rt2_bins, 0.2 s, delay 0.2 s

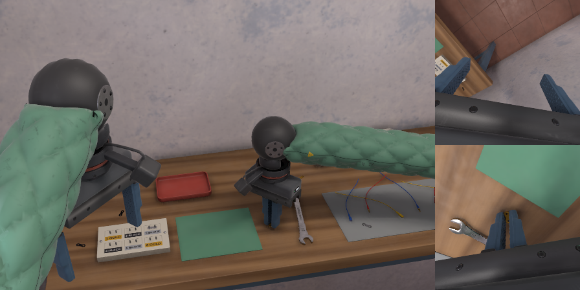R 795 -444 778, 0 0 -100, 100 -2 0, 8. L 795 1 1059, 0 0 -100, 0 100 0, 110. Camera 368 308 1515, 51 -68 -53, -81 -58 -4

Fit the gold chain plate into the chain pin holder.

0 155 150 134 127 128 109 236 128 128 128 128 128 128 0
